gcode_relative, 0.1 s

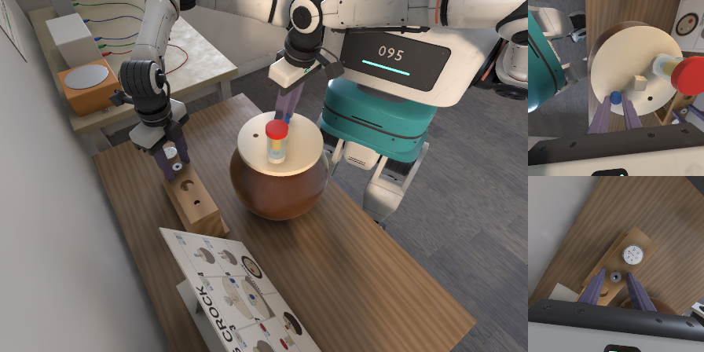R 477 -362 875, 0 0 -100, -100 -7 0, 50. L 265 -174 971, -3 -18 -98, 99 -17 1, 25. Base. Camera 748 75 1441, -51 -33 -80, -53 85 -1

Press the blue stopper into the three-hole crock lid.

T2 G91 G1 X0.0 Y0.0 Z0.0 A0.0 B0.0 C0.0 S0.0
